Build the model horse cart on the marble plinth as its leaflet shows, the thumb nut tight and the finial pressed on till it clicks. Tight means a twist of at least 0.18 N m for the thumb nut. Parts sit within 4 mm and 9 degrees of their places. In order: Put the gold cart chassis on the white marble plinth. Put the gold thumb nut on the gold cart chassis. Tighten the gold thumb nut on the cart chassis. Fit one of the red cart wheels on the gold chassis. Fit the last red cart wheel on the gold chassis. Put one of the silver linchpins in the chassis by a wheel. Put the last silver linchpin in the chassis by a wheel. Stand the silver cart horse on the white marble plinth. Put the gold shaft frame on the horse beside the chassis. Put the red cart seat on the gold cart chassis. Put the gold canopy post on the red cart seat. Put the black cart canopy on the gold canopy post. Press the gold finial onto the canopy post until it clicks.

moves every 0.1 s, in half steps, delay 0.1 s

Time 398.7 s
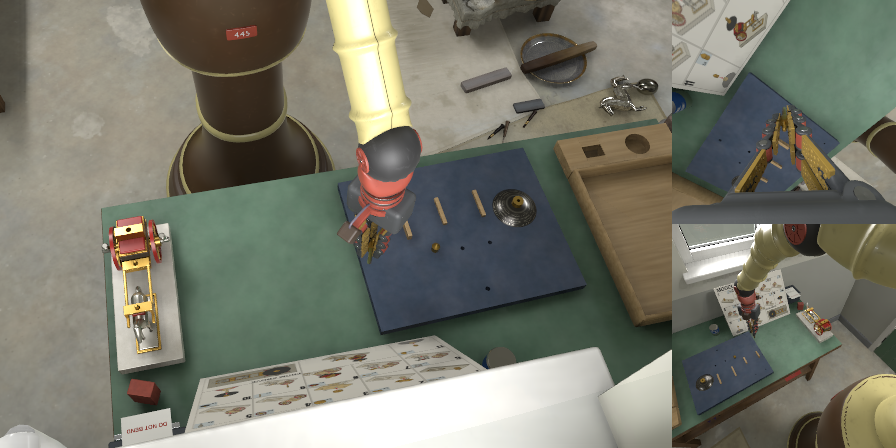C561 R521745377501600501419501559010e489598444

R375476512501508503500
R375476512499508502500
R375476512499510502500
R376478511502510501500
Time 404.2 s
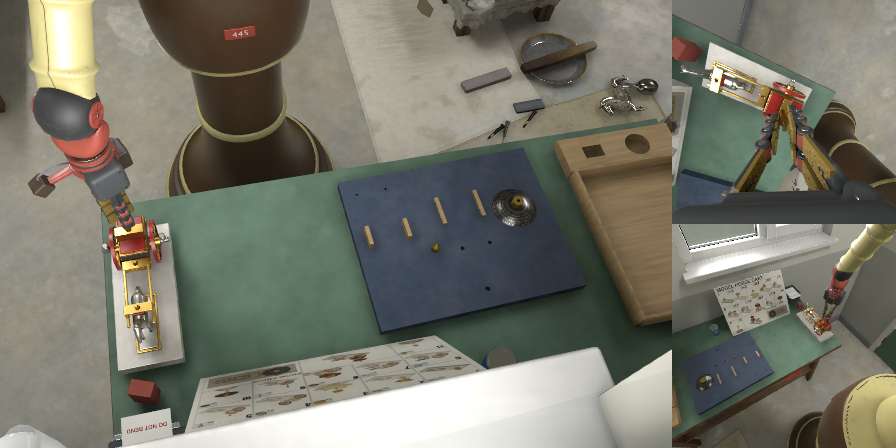C561 R423740386500600500437500578019e436587448

hold
hold
hold
hold
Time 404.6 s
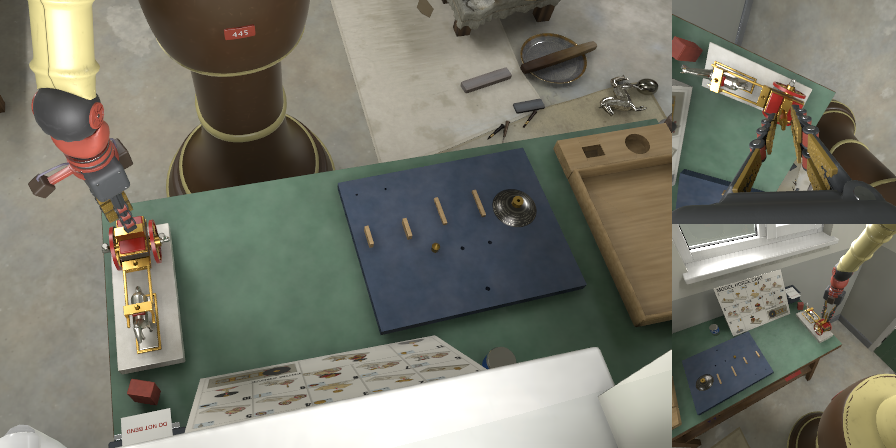C561 R424740385500600500437500578023e436587448

hold
hold
R503496504
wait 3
R501472503
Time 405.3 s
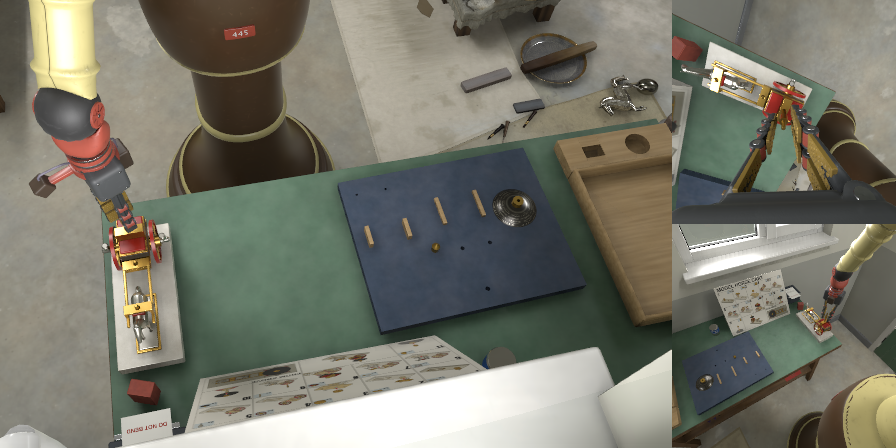C561 R424740385500600500437500578023e436587448

R506446505500500500511
R529430508
R562438516500498500500
R592466518502486501500
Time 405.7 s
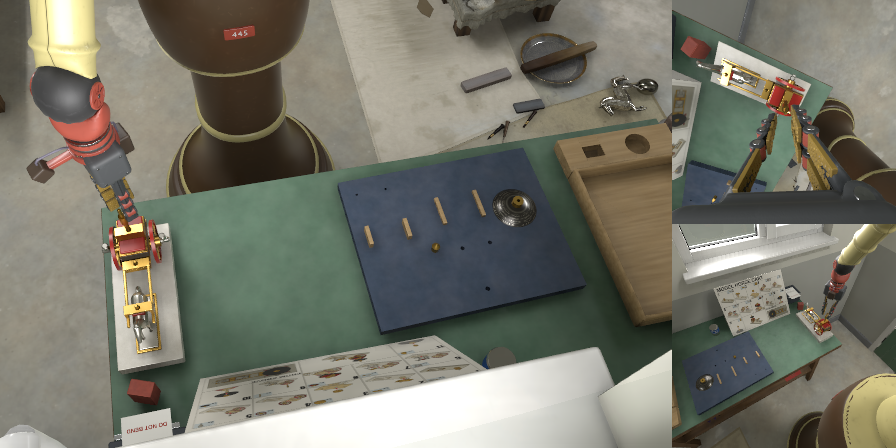C561 R428730387500600499437501578023e438581452

R613496520502474501500
R623516523501470498500
R622518524501474498500
R621518523501476498500
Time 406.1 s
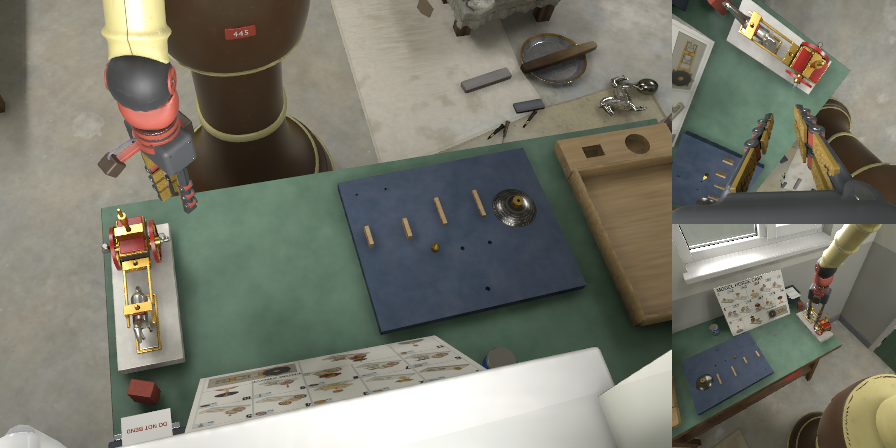C561 R454731391500600500423499564034e454577454

R621518523499478497500
R621520526499478497500
R621520523501478498500
R621520522501478498500
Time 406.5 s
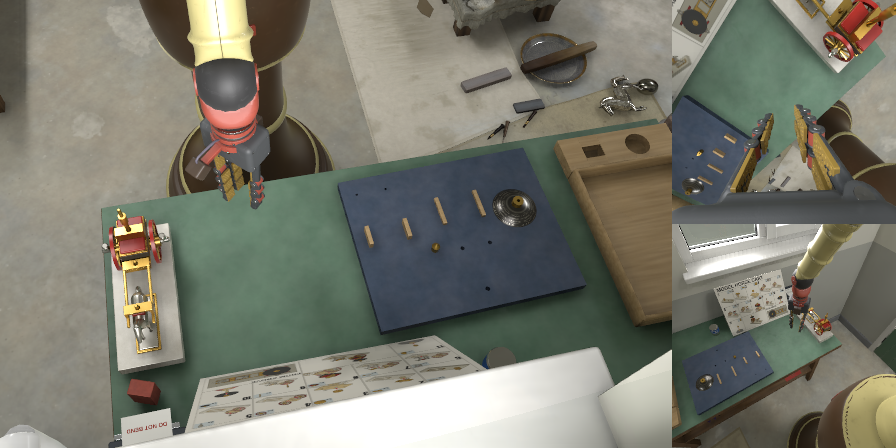C561 R480735395499600500414499551034e469579454

R621520522499478497500
R621520523499476497500
R619520522499476497500
R619520522501478498500
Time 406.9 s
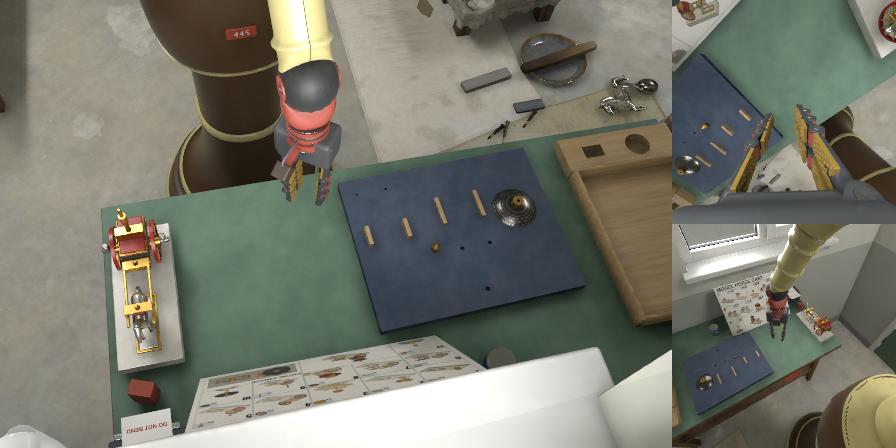C561 R506740400499600500407499536034e484584455

R619520522501478498500
R619520522499478497500
R620520521499478497500
R620518521499478497500
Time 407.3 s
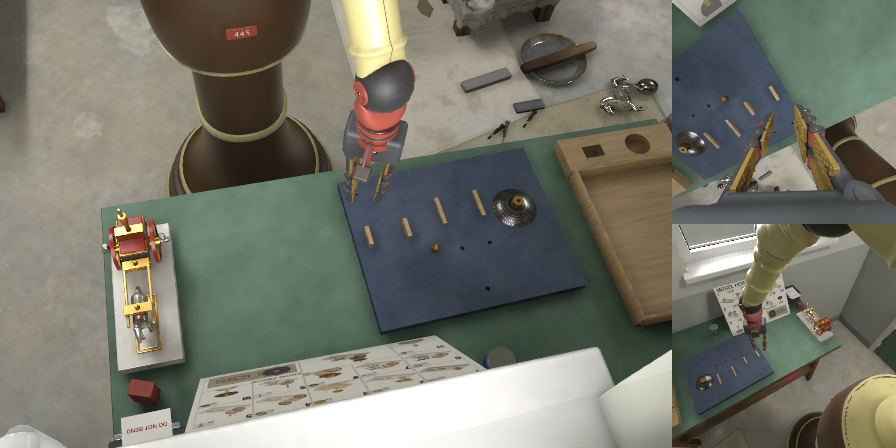C561 R532745404499600500402499520034e499590457

R620520521499478497500
R618520520499478497500
R620520521502476496500
R620518521502476496500
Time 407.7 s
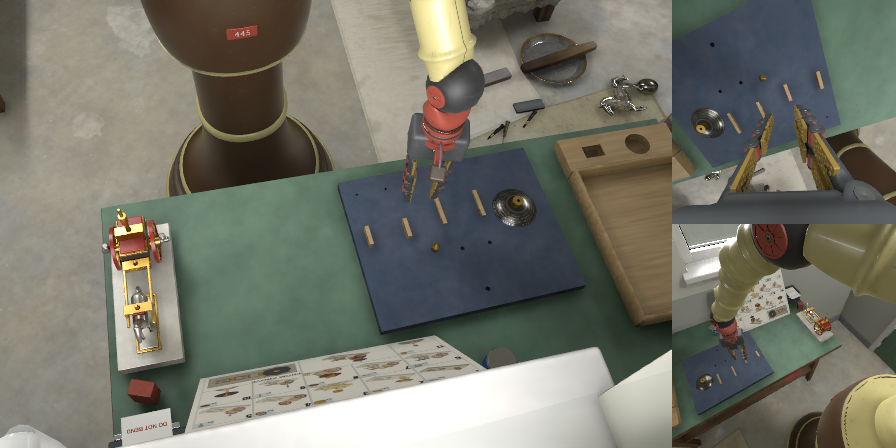C561 R558750409499600500400499504034e514599460

R620518521499476497500
R620520521499472497500
R619522522499468497500
R615524521499474497500
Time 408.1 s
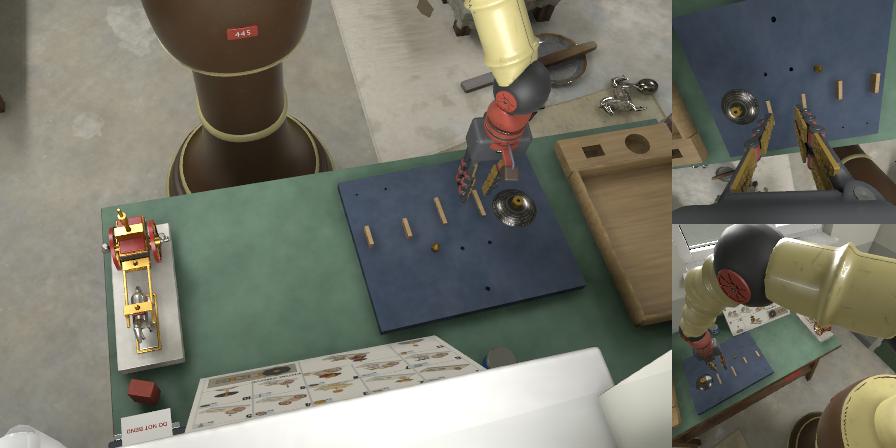C561 R584755413499600500401499483034e528611463

R607526519499482497500
R580528514
R549524509
R519512503
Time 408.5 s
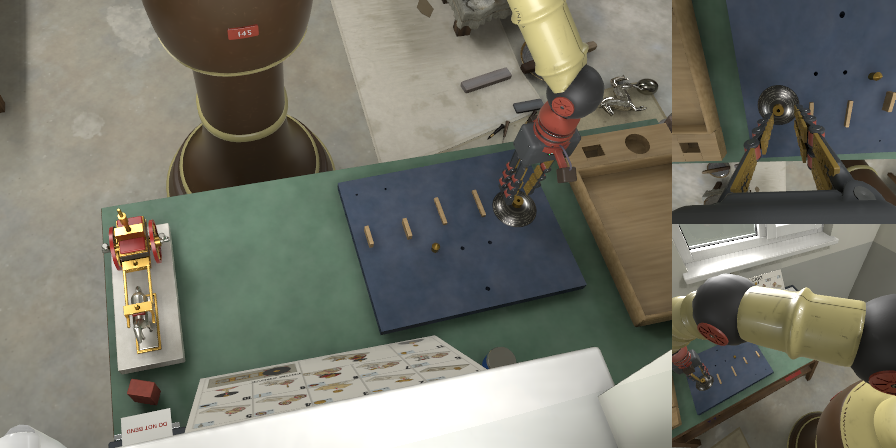C561 R601760416498600500403498475034e536622466

hold
R497496501
hold
hold
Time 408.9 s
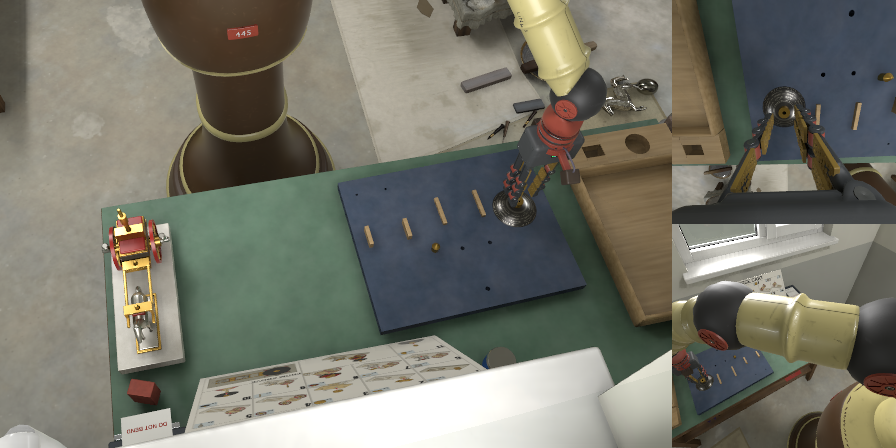C561 R602762416500600500403500476034e537625466

R500508500
R498520499
R497528501
R497524501
